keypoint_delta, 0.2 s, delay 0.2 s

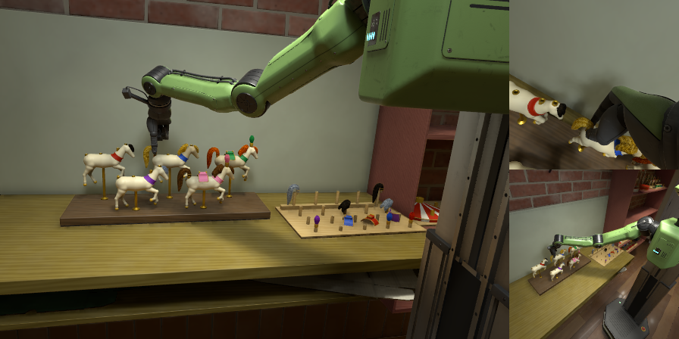R -286 228 1077, 0 100 -6, -16 6 99, 1, tips 16 34 125, 16 57 126, 6 44 66, -10 42 59. Base. Camera 412, 2 25 97, 100 -7 0

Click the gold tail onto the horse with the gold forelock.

R500505500499500505501499496t501507498i501492498m500500500r500500500 B500500500
